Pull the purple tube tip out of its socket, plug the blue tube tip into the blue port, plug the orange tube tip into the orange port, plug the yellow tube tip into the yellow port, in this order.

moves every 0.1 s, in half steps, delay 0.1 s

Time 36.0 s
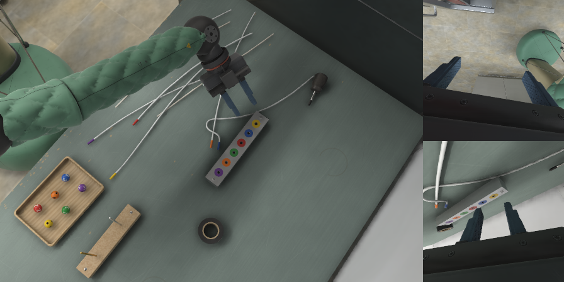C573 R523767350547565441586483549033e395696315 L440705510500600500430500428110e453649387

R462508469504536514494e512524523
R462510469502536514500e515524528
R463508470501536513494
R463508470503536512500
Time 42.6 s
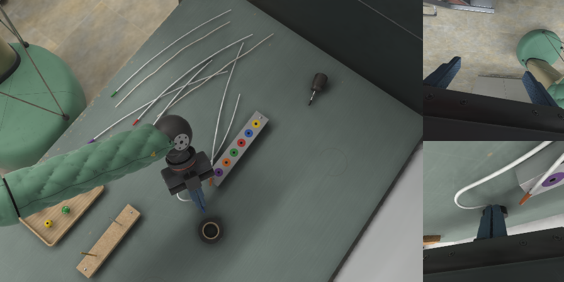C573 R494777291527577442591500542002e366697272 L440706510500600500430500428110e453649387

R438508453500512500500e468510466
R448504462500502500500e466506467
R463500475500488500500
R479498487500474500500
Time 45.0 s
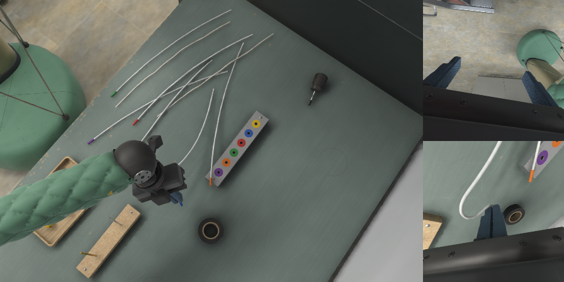C573 R484770297536592484592469523002e348702256 L440706510499600500430500428110e453649388

R513486549528522499500e524524516
R513488549528522499500
R515488548530522498500
R517488547530524498500
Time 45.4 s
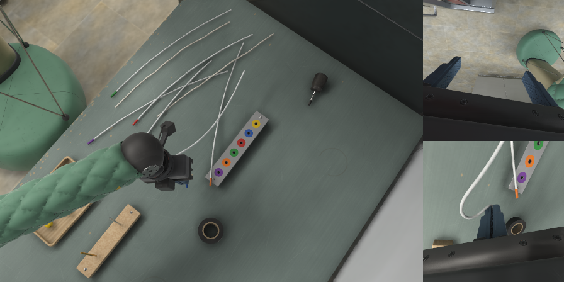C573 R488768309535594500594465496002e353708258 L440706510500600500430500428110e454649388

R520488546530524498500
R526490543530522498500
R530490537530522498500e529532522
R533490536528524499500
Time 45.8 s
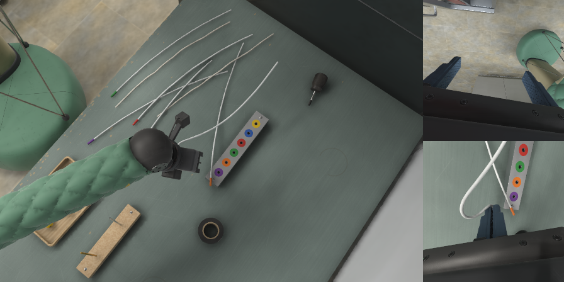C573 R493766317537592512591467475002e356713260 L440705510500600500430500428110e453649388

R537490534527522497500
R540492531529522496500
R543492529530524498500
R543490529530524498500
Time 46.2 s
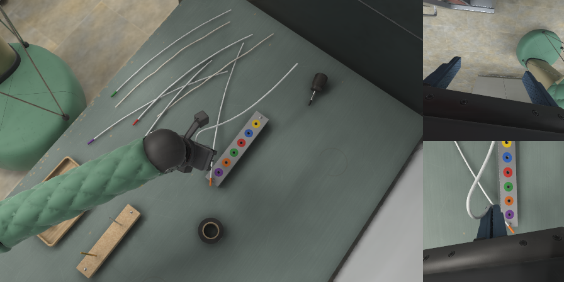C573 R504765325542587526583475451002e362720266 L440705510500600500430500428110e454649387

R543492529529524496500e528538529
R543490529529522496500e529534531
R543492529528522499500e531534535
R542492525525522498500e528534534
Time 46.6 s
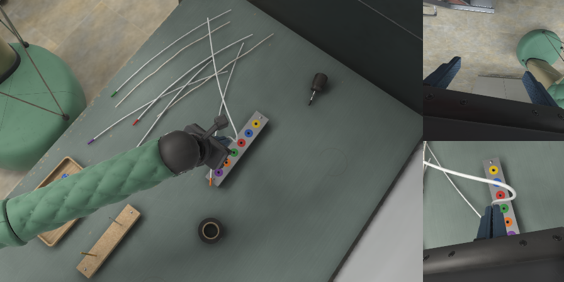C573 R514764331548579537573487433002e367726271 L440705510500600500430500428110e453649387

R539494524525520498500e528534534
R533498520521516497500
R529502520516514497500
R522506516512510497500
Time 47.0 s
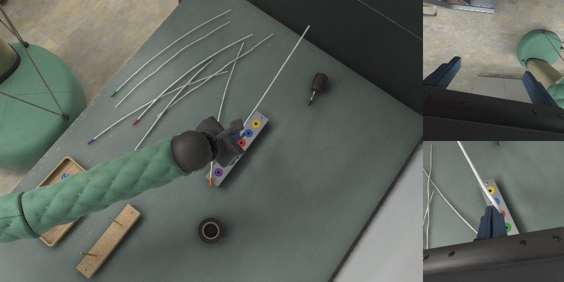C573 R522764336555572542563497423002e371731275 L440706510499600500430500428110e453649387

R517510514508506499500
R511510510
R507506506500502500500
R502504504
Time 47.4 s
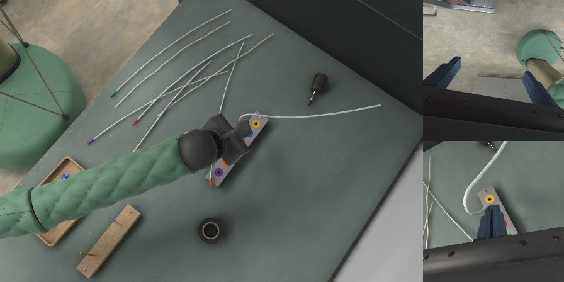C573 R526767338556571543561500421002e373734279 L440706510500600500430500428110e453649387

R499500503
hold
hold
hold
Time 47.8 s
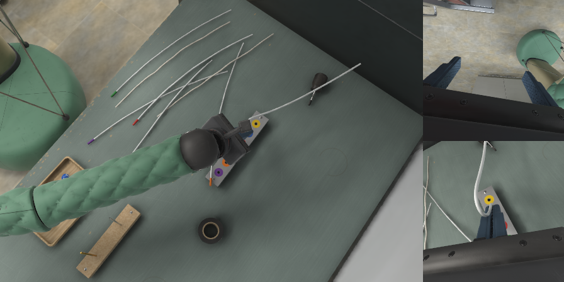C573 R526768338556571543561500421002e373734279 L440705510500600500430500428110e453649387

hold
hold
hold
hold
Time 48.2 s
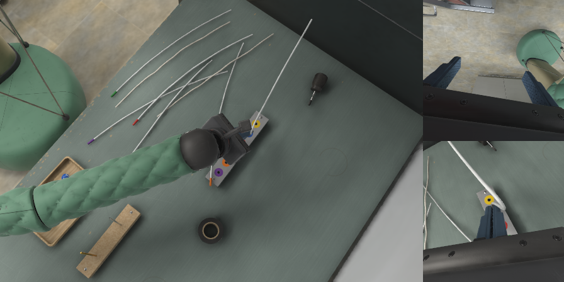C573 R526768338556571543561500421002e373734279 L440705510500600500430500428110e453649387

hold
hold
hold
hold
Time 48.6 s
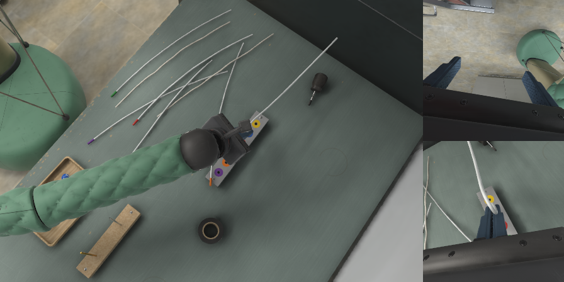C573 R526768338556571543561500421002e373734279 L440705510500600500430500428110e453649387

hold
hold
hold
hold
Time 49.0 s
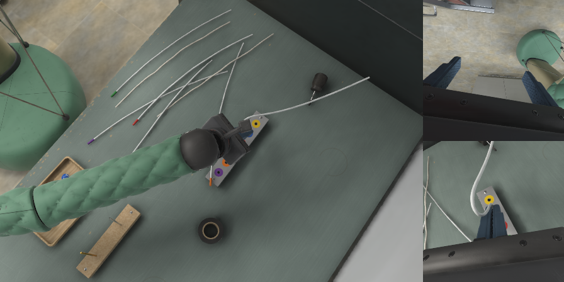C573 R526768338556571543561500421002e373734279 L440705510500600500430500428110e453649387

hold
hold
hold
hold
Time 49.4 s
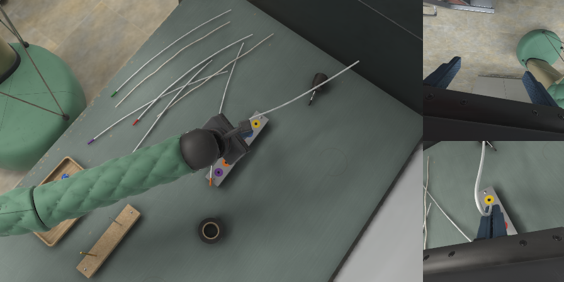C573 R526768338556571543561500421002e373734279 L440705510500600500430500428110e453649387

hold
hold
hold
hold
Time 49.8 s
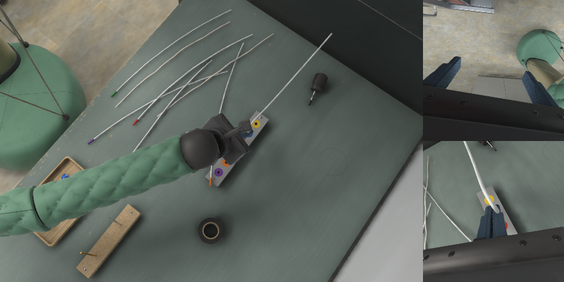C573 R526768338556571543561500421002e373734279 L440705510500600500430500428110e453649387

hold
hold
hold
hold
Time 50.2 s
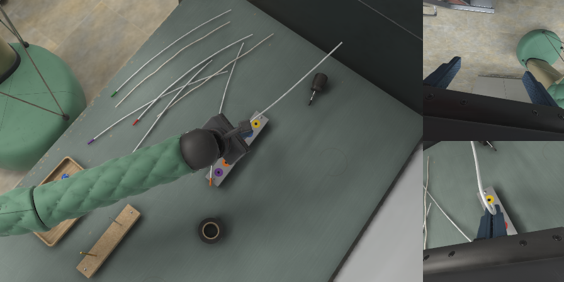C573 R526768338556571543561500421002e373734279 L440705510500600500430500428110e453649387

hold
hold
hold
hold
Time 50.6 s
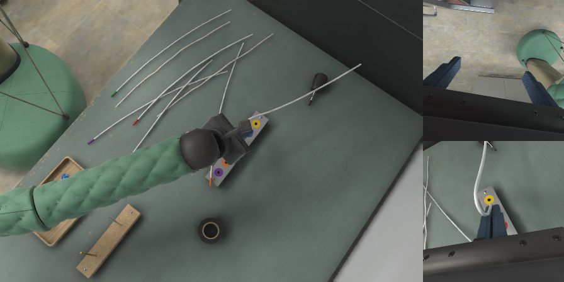C573 R526768338556571543561500421002e373734279 L440705510500600500430500428110e453649387

hold
hold
hold
hold
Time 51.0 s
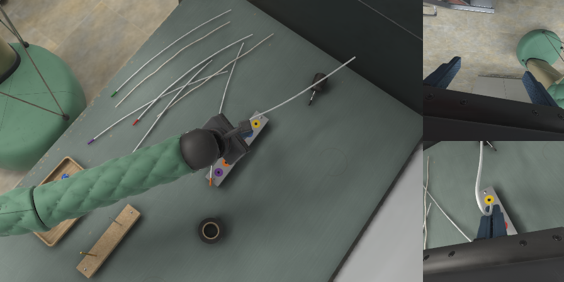C573 R526768338556571543561500421002e373734279 L440705510500600500430500428110e453649387

hold
hold
R498498501
R499500503
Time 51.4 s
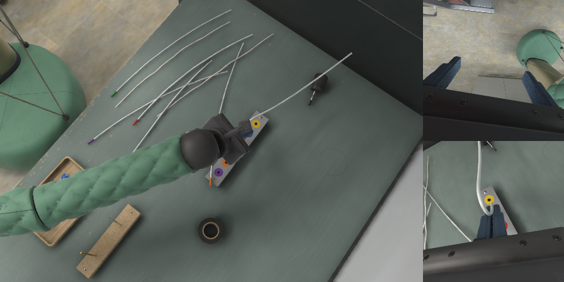C573 R526768338556571543561500421002e373734279 L440705510500600500430500428110e453649387

R501504506
R502508505
R502510505
R502508504
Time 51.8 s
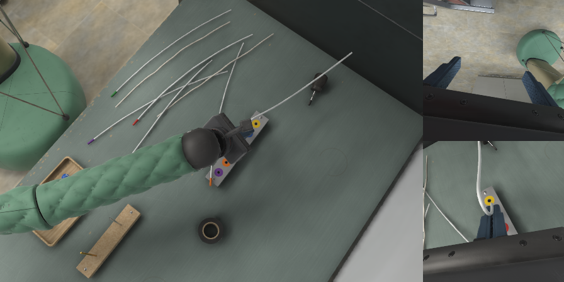C573 R527770339556571543561500421002e374735280 L440706510500600500430500428110e453649387

R498506501
R497504499
R495502498
R495500498
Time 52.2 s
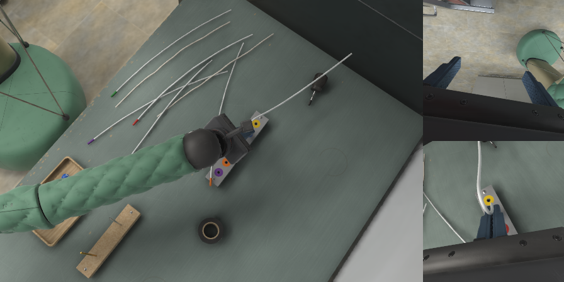C573 R527772340556571543561500421002e374736281 L440705510500600500430500428110e453649387

R494500496
R492502497
R491500495500500500500
R491498495
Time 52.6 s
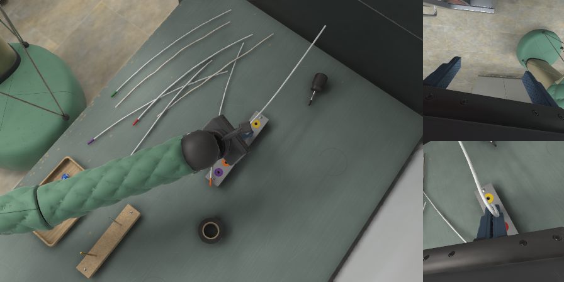C573 R527772339556570543561500421002e374737280 L440706510500600500430500428110e453649387

R494498496
hold
hold
hold
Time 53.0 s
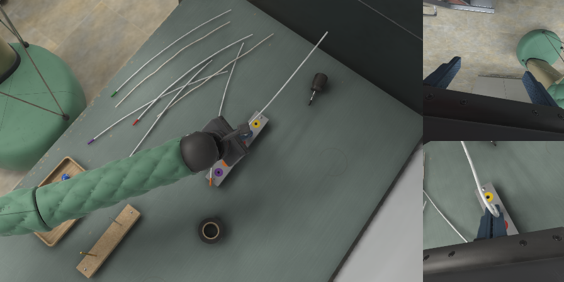C573 R526772339557570543561500421002e373738279 L440705510500600500430500428110e453649387

hold
hold
hold
hold
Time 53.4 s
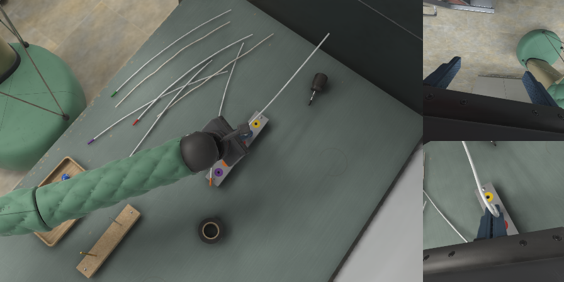C573 R526772338557570543561500421002e373738279 L440705510500600500430500428110e453649387

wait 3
R497500499498504501500
R497498499498510501500e507490506
R496498500499520503500
R496498500501530502500
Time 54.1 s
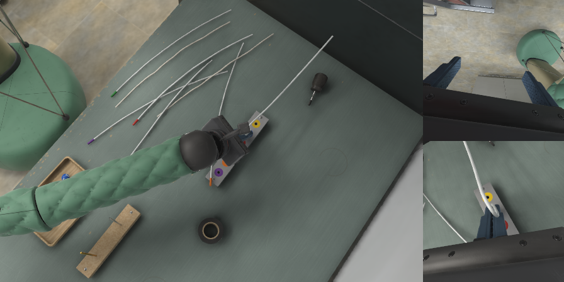C573 R526772338559570540557500418002e373734278 L440706510499600500430500428110e453649387

R496498500500534500500
R496498500498536501500
R496500502498536501500
R496498502498534501500e512478512
